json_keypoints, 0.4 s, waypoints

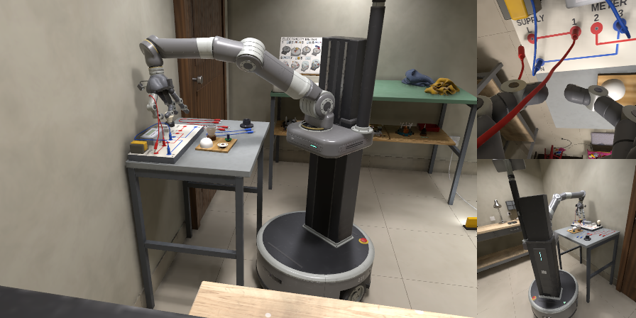R 639 -305 962, 2 24 -97, -88 -46 -13, 18, tips 0 -22 158, 30 125 157, 0 19 160, -30 124 158. Base. Camera 1254 1045 1396, -54 -74 -39, -80 59 -1
{"arm": {"points": [636.0, -333.6, 1078.6, 655.4, -296.6, 964.5, 622.2, -313.8, 959.5], "thumb": [0.0, -21.8, 157.9], "index": [30.3, 124.8, 156.8], "middle": [0.0, 19.2, 159.9], "ring": [-30.3, 124.0, 157.7]}, "base": [0.0, 0.0, 0.000]}

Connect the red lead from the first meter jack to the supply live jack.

{"arm": {"points": [563.6, -362.7, 1077.4, 572.8, -317.9, 964.9, 556.4, -350.8, 956.7], "thumb": [0.0, -21.7, 158.3], "index": [30.3, 124.3, 157.1], "middle": [0.0, 19.0, 160.0], "ring": [-30.3, 124.9, 157.1]}, "base": [0.2, 0.0, 0.000]}
